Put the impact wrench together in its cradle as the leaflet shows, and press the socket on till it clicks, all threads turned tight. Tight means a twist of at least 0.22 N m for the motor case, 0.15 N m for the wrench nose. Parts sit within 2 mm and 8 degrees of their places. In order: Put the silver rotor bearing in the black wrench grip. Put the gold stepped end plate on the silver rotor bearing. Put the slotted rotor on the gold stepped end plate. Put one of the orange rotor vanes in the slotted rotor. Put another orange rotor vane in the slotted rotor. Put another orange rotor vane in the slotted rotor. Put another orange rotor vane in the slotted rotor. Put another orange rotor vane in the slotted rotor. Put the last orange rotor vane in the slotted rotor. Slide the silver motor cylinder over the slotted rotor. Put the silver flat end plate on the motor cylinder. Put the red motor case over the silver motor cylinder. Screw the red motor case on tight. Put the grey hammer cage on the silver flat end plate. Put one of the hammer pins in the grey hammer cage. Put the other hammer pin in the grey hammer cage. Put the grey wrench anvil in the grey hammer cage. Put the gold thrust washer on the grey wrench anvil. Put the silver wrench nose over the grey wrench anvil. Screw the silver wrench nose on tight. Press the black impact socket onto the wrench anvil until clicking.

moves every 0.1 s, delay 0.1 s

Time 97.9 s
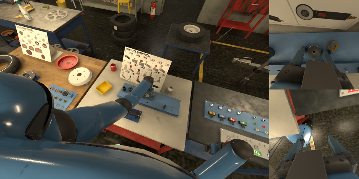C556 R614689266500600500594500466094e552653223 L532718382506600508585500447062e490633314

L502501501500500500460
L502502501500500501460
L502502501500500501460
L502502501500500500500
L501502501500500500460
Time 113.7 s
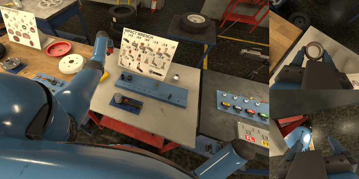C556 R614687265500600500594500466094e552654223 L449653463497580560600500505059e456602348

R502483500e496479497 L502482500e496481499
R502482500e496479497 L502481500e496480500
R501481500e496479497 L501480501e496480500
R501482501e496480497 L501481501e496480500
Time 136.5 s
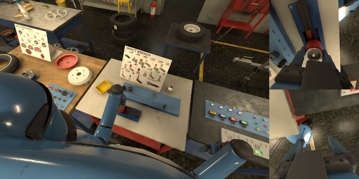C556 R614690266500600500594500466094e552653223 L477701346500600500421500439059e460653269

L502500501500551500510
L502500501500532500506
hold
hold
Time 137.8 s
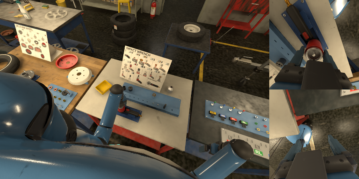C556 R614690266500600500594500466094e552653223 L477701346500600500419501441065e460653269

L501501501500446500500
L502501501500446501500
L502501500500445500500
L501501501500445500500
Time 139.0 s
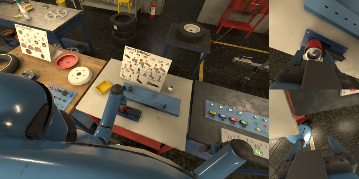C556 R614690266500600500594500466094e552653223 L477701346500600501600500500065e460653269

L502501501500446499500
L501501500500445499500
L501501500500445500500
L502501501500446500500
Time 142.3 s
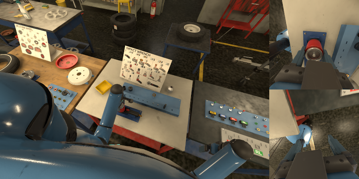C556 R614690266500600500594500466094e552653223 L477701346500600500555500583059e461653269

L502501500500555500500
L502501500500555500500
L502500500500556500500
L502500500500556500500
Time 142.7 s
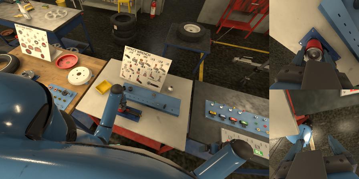C556 R614690266500600500594500466094e552653223 L477701346500600500599500515059e461653269

L502500500500555500500
L502500500500555500500
L502500500500555500500
L502500500500555500500
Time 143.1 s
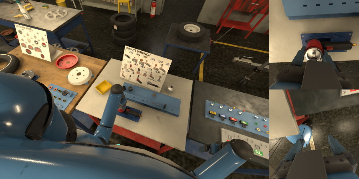C556 R614690266500600500594500466094e552653223 L478701346500600500576500435059e461653269

L502500500500554500500
L502500500500555500500
L502500500500555500500
L502500500500554500500
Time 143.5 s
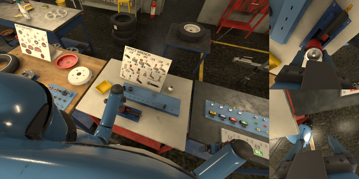C556 R614690266500600500594500466094e552653223 L478701346500600500493500400059e461653269

L502500500500554500500
L502500500500555500500
L502500500500555500500
L502500500500554500500
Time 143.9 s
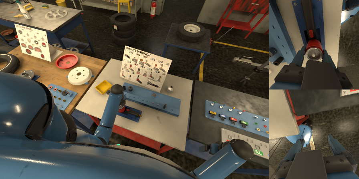C556 R614690266500600500594500466094e552653223 L478701346500600500428500431059e461653269

L502500500500555500500
L502500500500551500510
L502500500500531500506
L502500500500510500500
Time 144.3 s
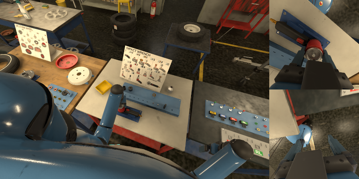C556 R614690266500600500594500466094e553653223 L478701346500600500400500500059e461653269

hold
L501501501500500500500
hold
hold
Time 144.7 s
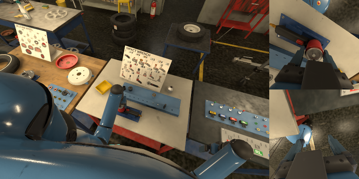C556 R614690266500600500594500466094e552653223 L477701346500600500400500504065e460653269

hold
hold
L502500500500476500500
L502500500500452500500
L501501501500444500500
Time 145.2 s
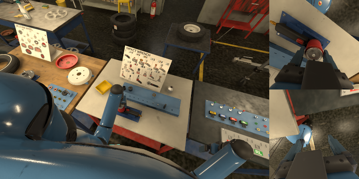C556 R614690266500600500594500466094e552653223 L478701346500600500401500489065e460653269

L501501501500444500500
L501501501499444500500
L501501500499443500500
L502501500500443500500
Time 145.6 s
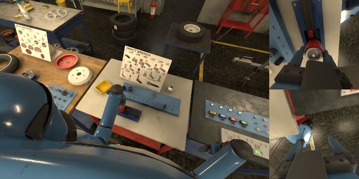C556 R614690266500600500594500466094e552653223 L477701346500600500443500418065e461653269

L502501500500444500500
L501501501500443500500
L501501501500447500460
L501501501500468500460
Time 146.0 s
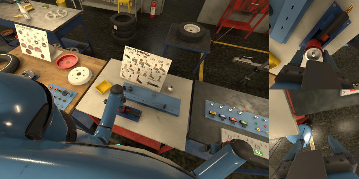C556 R614690266500600500594500466094e552653223 L477701346500600500527500404065e460653269

L502501501499489500460
hold
L502500500500500500490
L502500500500500500490
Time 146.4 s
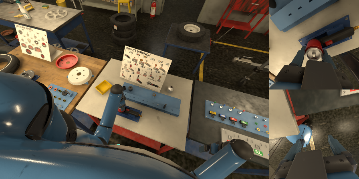C556 R614690266500600500594500466094e552653223 L478701346500600500553500415059e461653269

L502500500500500500490
hold
hold
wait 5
L502500500500519500500
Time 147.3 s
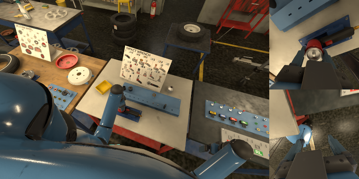C556 R614690266500600500594500466094e552653223 L478701346500600500553500415059e461653269

L502500500500539500500
L502500500500545500500
L502500500500545500500
L502500500500545500500
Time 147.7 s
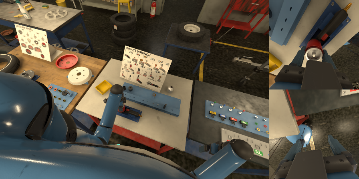C556 R614690266500600500594500466094e552653223 L478701346500600500502500400059e461653269

L502500500500544500500
L502500500500537500500
L502500500500531500500
L502500500500528500500
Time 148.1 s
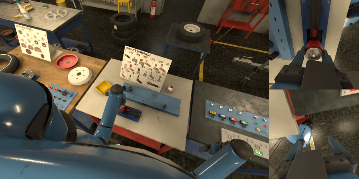C556 R614690266500600500594500466094e552653223 L478701346500600500446500416059e461653269

L501500500500527501500
L501500501500527500500
L502500500500526500500
L502500500500518501500
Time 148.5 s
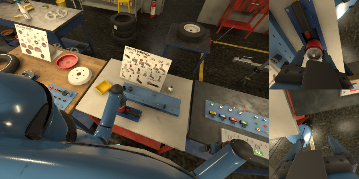C556 R614690266500600500594500466094e552653223 L477701346500600500418500443059e460653269

L501501500500507500500
hold
L501501501
L501501501500501500510
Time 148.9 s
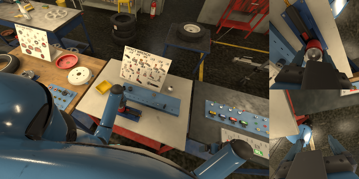C556 R614690266500600500594500466094e552653223 L477701346500600500413500451059e460653269

L501501501500501500507
hold
hold
hold
hold
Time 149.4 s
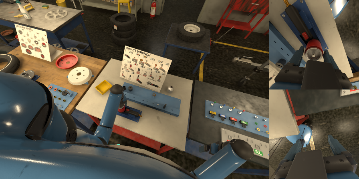C556 R614690266500600500594500466094e552653223 L477701346500600500412500452066e461653269

hold
hold
L501493500
L501485501
L502482501
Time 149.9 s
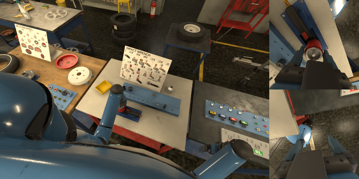C556 R614690266500600500594500466094e552653223 L477700346500600500412500452066e460653269

L502482501500499500489
L504484506499494500500
L506488514498488499500
L509493522497479498500
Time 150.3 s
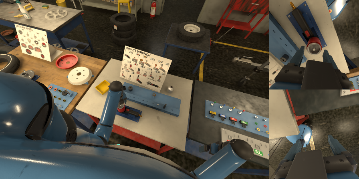C556 R614690266500600500594500466094e552653223 L478692347500600500414500448066e461653272

L512497530497471497500
L514501538497463496500
L516504544497457495500
L517508545497455494500
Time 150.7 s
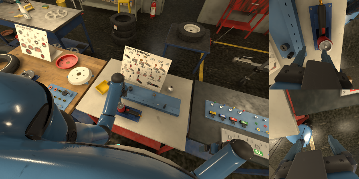C556 R614690266500600500594500466094e552653223 L482690359506600497444501417055e464651286

L517512545499454494500
L517516545500454494500
L517518545501455493500
L514518540503460494500
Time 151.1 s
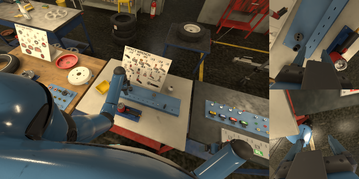C556 R614690266500600500594500466094e552653223 L490696381517598503519499402055e467645303

L512517533503466496500
L510516524502475497500
L507513516502484498500
L504510508502492499500
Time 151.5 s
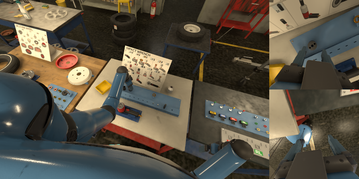C556 R614690266500600500594500466094e552653223 L494702394519597513558499419055e469642308

L502507503
L502506501
L502504501
hold
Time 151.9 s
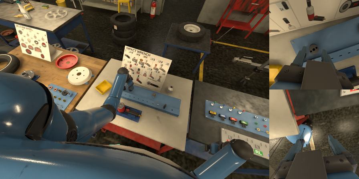C556 R614690266500600500594500466094e552653223 L495705396519597516564500423055e469642309

hold
L501502500
hold
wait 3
L501514501
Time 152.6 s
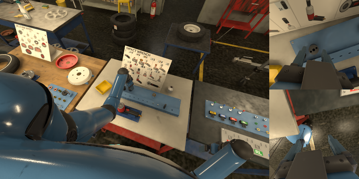C556 R614690266500600500594500466094e552653223 L495705396519597516564500423055e469642309

L501525501
L501519501
hold
hold
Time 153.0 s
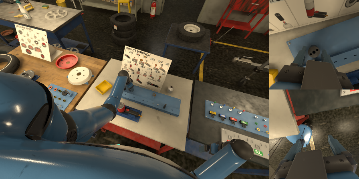C556 R614690266500600500594500466094e552653223 L495712396519597516564500423055e469641310

L501501500500500501460
L501501500500500501460
L502501500500500500460
hold
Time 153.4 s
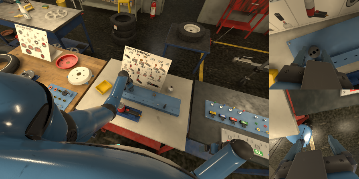C556 R614690266500600500594500466094e552653223 L495712396519597516564500423055e469641310

L501501501500500500460
L501501501500500500490
L501501501500500500490
L501501501500500500490
hold
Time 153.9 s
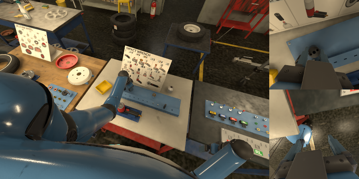C556 R614690266500600500594500466094e552653223 L495712396519597516564500423038e469641310

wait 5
L501502501
hold
hold
L498490494500501500500
L495478485500503501500
L492470474500504500500
